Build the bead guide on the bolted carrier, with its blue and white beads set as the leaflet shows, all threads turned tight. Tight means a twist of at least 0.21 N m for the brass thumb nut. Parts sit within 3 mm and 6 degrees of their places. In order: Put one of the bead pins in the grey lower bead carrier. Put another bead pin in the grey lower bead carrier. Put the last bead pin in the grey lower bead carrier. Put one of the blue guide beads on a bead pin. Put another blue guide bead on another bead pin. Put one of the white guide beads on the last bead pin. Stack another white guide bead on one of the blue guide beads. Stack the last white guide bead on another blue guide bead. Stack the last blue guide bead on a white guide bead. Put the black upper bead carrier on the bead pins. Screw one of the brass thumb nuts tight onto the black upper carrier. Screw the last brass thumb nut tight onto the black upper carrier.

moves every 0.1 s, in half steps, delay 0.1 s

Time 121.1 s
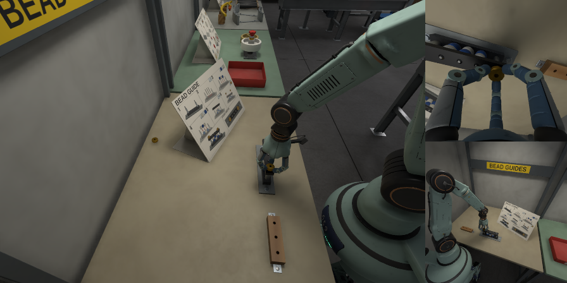C545 R552651366500600500457500410024t500480646i518510647m483510647e595520333

R500500500499612502500i486493494
R500498500500610500500
R498500499500610500500
R498500499500612500500
R500500500499612502500
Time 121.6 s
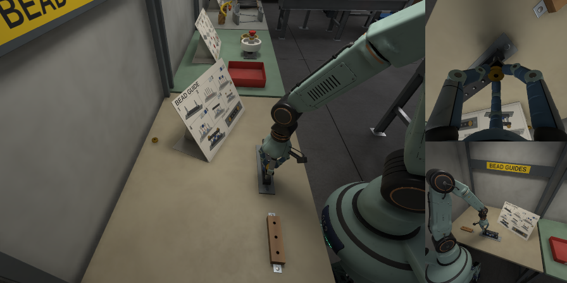C545 R552651366500600500400500492024t500480647i517510647m483510647e595520333

R500500500499612502500
R500500500499612502500
R500500500500612500500
R500500500500612500500
R500500500499608502500
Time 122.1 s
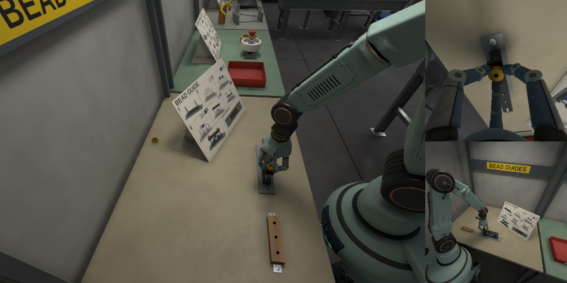C545 R552651366500600500443500582024t500480647i517510647m483510647e595520333

R500500500499610502500
R500500500500612500500
R500500500500612500500
R500500500500610500500
R500500500500612500500
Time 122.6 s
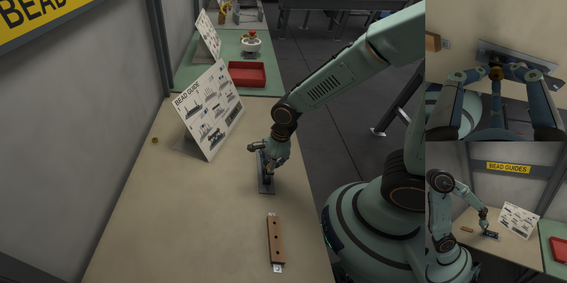C545 R552651366500600500531500595024t500480647i517510647m483510647e595520333

R500500500500612500500
R500500500499612502500m512490493
R500500500499610502500
R500498500500612500500
R500500500500612500500
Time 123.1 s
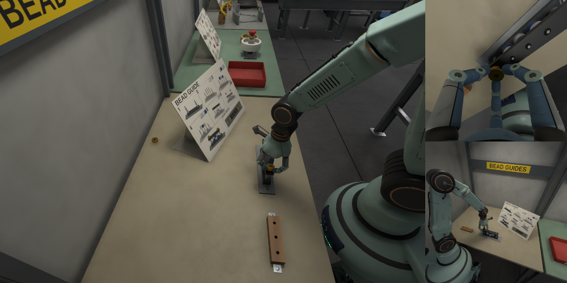C545 R552651366500600500599500511024t500480647i517510647m482510647e595520333

R500500500500604500500
R500498500500564500500
hold
Rt500508497i491495496m509493496
R500500500500500500500
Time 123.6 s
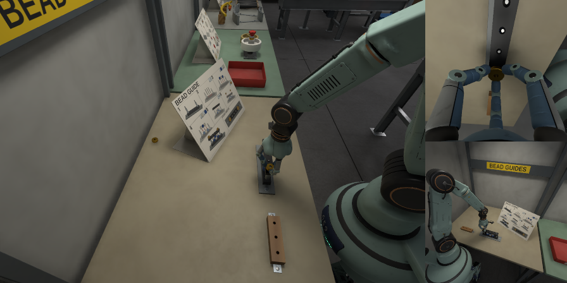C545 R552651366500600500588500453024t500480647i517510647m482510647e595520333

Rt500506498i493496497m507495497
R500500500500494500500t500502499i497499499m503498499
R500500500500482500500t500499500i501501500m499500500
R500500500500446500500t500497500i503501500m498501500
R500500500500410500500t500495500i504502500m496503500
R500500500501392498500t500494499i505502499m496504499
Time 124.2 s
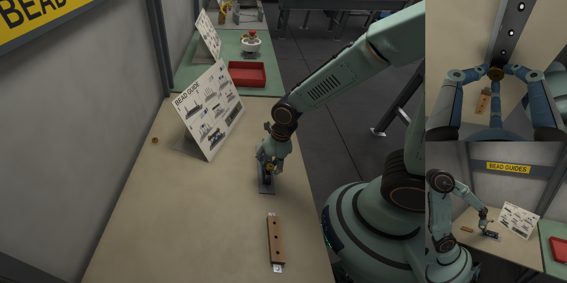C545 R552651366500600500598500479029t500477647i519512647m480510647e595520333

R500500500501388498500t500497499i503501499m497502499
R500500500500390500500m499501500
R500500500500390500500
R500500500500388500500
R500500500500390500500
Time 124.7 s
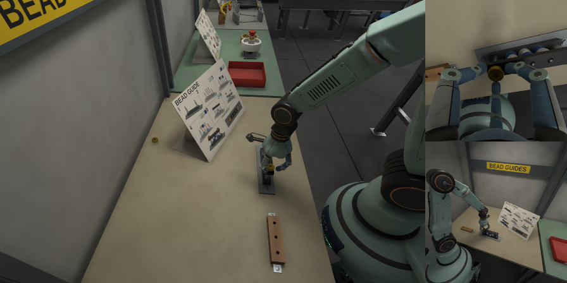C545 R552651366500600500567500574037t500474646i523513646m477513647e595520333

R500500500500390500500
R500500500500388500500
R500500500501388498500
R500500500501388498500
R500500500500388500500
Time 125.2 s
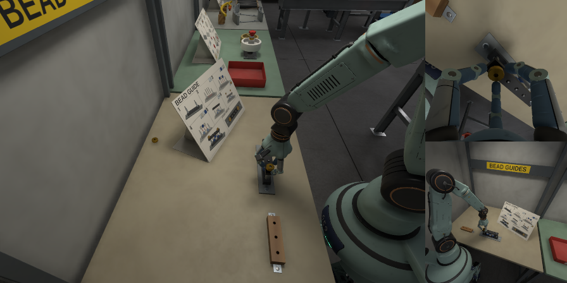C545 R552651366500600500481500598037t500474646i523513646m477513647e595520333

R500500500500390500500
R500500500500390500500
R500500500500390500500
R500500500500388500500
R500500500501390498500
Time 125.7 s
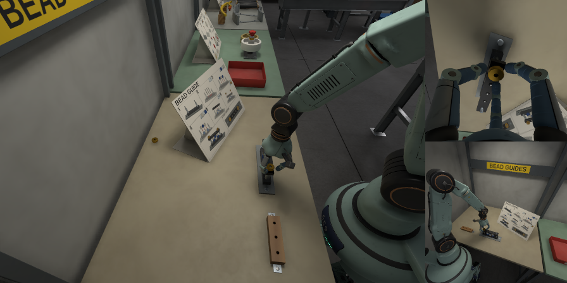C545 R552651366500600500402500522037t500474646i523513646m477513647e595520333

R500500500501390498500
R500500500500388500500
R500500500500388500500
R500500500500388500500
R500500500500388500500
